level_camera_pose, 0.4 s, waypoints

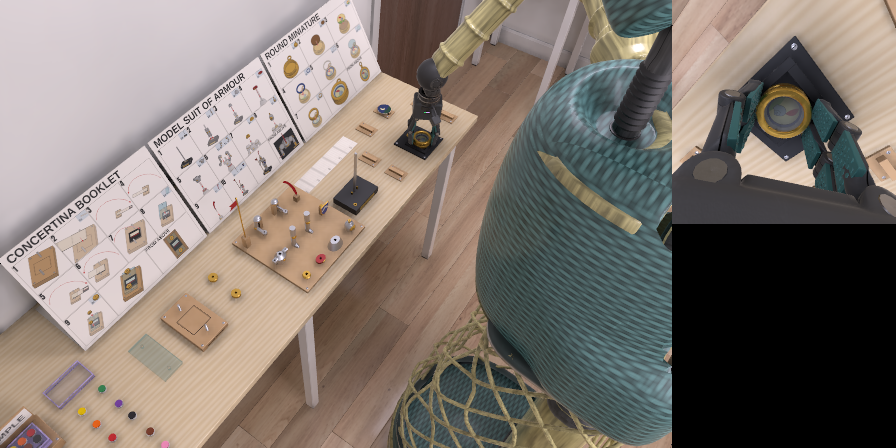R 261 1288 1302, 0 100 0, -100 0 7, 55. Camera 1324, 0 80 60, 100 0 0
R565822576500600500400500507055

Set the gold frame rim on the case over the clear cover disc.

R565822576499600501438499578049
